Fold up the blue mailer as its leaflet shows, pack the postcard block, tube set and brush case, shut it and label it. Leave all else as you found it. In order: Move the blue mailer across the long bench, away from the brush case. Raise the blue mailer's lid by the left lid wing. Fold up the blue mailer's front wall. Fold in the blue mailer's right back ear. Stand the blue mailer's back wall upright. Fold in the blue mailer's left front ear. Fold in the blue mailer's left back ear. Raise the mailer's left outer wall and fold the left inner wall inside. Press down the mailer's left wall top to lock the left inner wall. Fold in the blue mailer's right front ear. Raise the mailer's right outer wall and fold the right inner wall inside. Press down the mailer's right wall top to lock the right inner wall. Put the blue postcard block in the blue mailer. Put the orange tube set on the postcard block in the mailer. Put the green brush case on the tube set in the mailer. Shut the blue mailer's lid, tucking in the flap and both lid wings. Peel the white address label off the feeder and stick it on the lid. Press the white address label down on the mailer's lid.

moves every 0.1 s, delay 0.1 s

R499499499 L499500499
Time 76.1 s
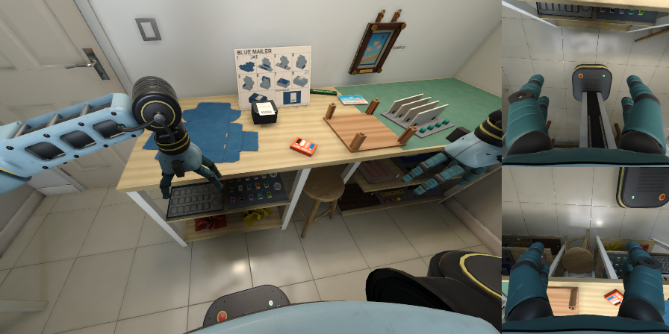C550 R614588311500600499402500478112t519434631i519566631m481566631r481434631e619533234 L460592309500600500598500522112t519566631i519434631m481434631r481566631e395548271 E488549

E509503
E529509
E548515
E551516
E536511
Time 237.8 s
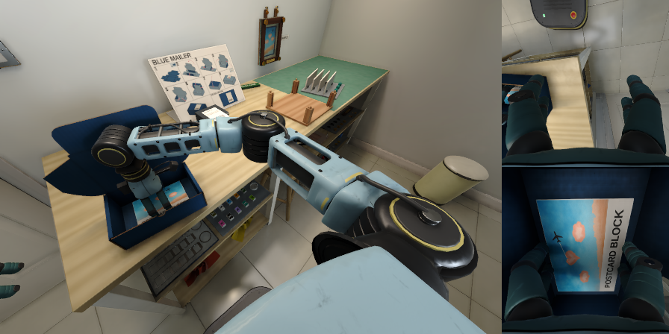C547 R429615314500600500558500418100t519442633i519558632m481558633r481442633e505559323 L392581249508599506420511441112t519566631i519434631m481434631r481566631e383553174 E464547

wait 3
Rt500507501i500488502m500488502r500512502
Rt500501500i500501500m500501500r500501500
Rt500498500i500502500m500502500r500498500
Rt500497501i500503501m500503501r500497501
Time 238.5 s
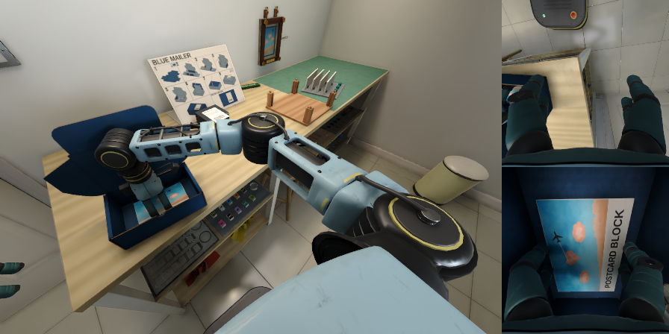C547 R428616314500600500558500418103t519441632i519560632m481560632r481441632e505560322 L391581249508599506420511441112t519566631i519434631m481434631r481566631e383553175 E464547

Rm500501501
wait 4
Rr500500499
R502495499
R502487499r500499499
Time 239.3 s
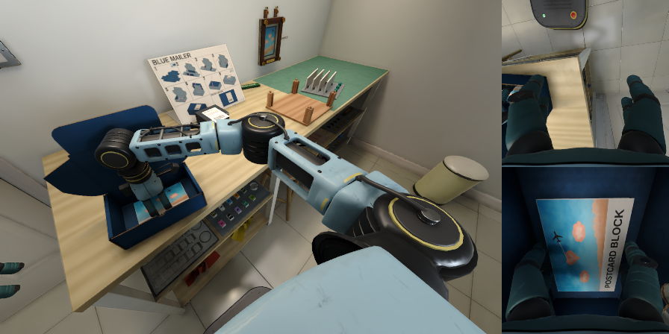C547 R428616314500600500558500418108t519439633i519562633m481562633r481439633e505560323 L391581249508599506420511441112t519566631i519434631m481434631r481566631e383553175 E464547

R501472499t500499499i500500499m500501499
R501455500t500497499i500502499m500502499r500497499
R504444499t500497499i500503499m500503499r500497499
R509441497t500497499i500503499m500503499r500497499
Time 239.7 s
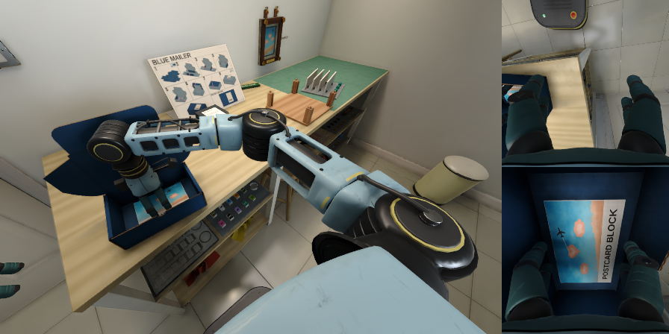C547 R428609314500600500558500418109t519437633i519563633m481563632r481438632e505556323 L392581249508599506420511441112t519566631i519434631m481434631r481566631e383553174 E464547

R520445494i500502499
R533453491r500498499
R545463492e533484516
R553472496500502499500e543483518
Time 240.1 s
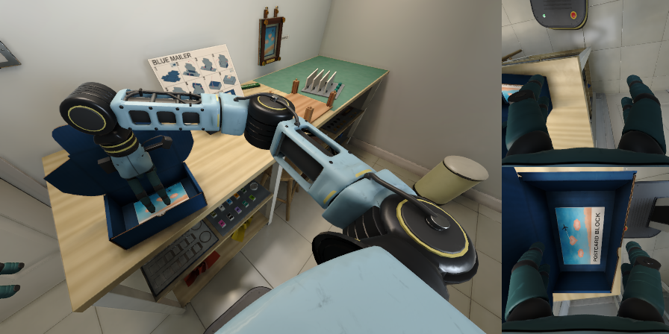C547 R433591313499600500558500418112t519435632i519565632m481565632r481435631e509549325 L392581249509599506420511441112t519566631i519434631m481434631r481566631e383553175 E464547

R558480505500504499500e551484518
R560488514500506499500e554488516
R562494521499507499500
R562496525499508499500
